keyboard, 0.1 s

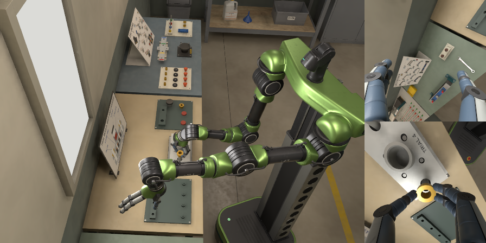R 47 1593 1240, 1 100 0, 82 -1 -58, 30, tips 0 -24 145, 12 23 147, -12 23 146. L -118 1209 670, -47 87 -14, 81 49 32, 126, tips 0 75 145, 12 -74 147, -12 -74 147. Base. Camera 2561, 3 73 68, 100 -4 0

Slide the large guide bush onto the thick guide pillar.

R> f1 s1 x15
